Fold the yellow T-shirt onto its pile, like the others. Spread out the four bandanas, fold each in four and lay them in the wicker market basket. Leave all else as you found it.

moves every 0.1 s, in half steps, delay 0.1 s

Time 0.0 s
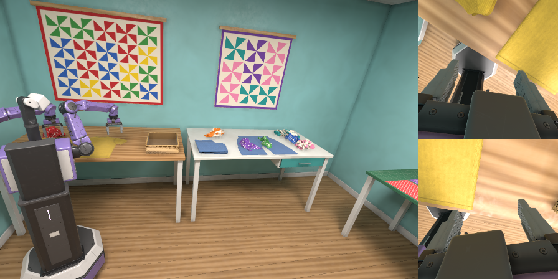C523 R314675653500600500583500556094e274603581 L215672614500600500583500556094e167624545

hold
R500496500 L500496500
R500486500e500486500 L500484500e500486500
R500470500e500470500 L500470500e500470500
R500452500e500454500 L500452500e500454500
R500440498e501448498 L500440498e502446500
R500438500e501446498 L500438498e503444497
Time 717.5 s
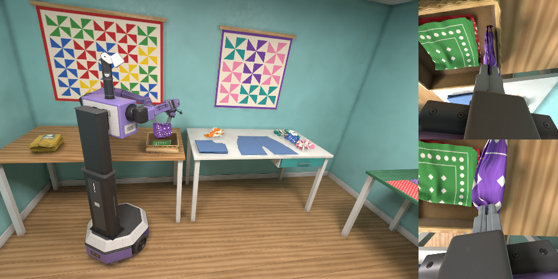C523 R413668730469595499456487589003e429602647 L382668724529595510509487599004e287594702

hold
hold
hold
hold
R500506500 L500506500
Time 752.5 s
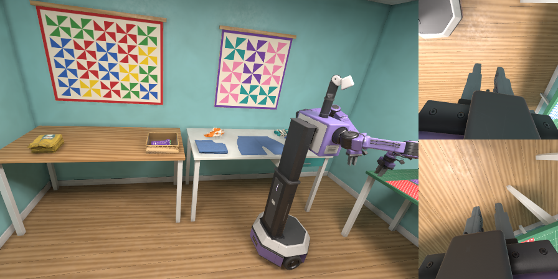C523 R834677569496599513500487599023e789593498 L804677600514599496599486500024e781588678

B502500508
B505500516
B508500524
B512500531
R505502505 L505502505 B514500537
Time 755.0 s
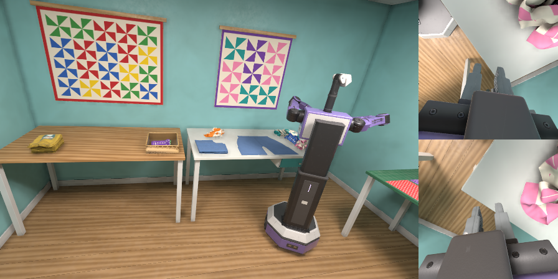C523 R838677738487599503412487547023e880593666 L797677725510599511546486588024e718588742

B527502572
B526502566
B524502563
R501498498 B522502559
B520502553
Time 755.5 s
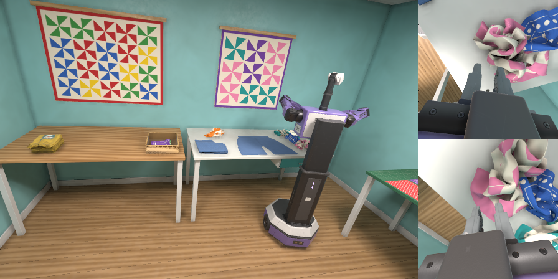C523 R810677775487599500403487520023e870593720 L774677750506599513520486597024e692588745

B518502546
L501498498 B515501540
B512501533
B510501527
B507501521
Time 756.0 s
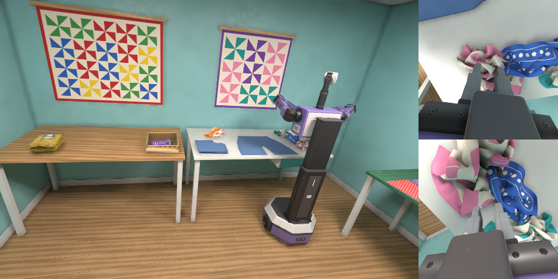C523 R793677789487599498401487507023e861593740 L760677761505599514507486599024e681588744

R501500498 B504501513
R503500497 L502500500
hold
hold
hold
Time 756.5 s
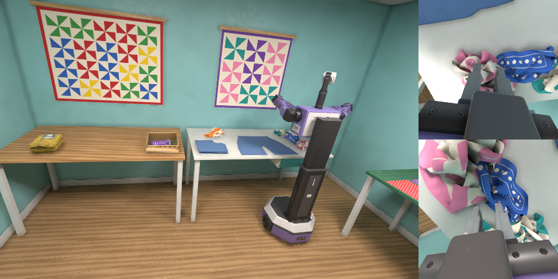C523 R788677793487599497401487503023e858593746 L756677763504599514503486599024e678588743

hold
hold
hold
hold
hold
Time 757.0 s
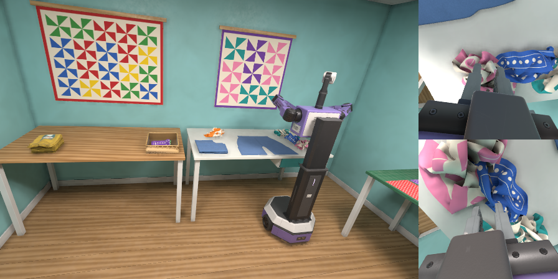C523 R788677793487599497401487503023e858593746 L756677763504599514503486599024e678588743

R502498500500492500500 L496498499500504500500 B500500500
R502496500501484498500 L492496500500510502500
R504492501501470498500 L487492499499516502500
R506490500503460497500 L483490498499524504500
R508488500503448497500 L478488495499530504500
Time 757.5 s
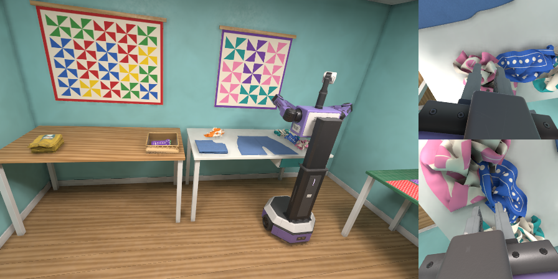C523 R788676793488599496401488491023e858593746 L755676763504599514509486599024e677587743

R510486499505440495500 L474486496500536506500
R510484499505434495500 L473484499500538506500
R513486501505432495500 L473484499500540506500
R513486501503430495500 L473484499498538507500
R511488501502430493500 L475486498498538507500
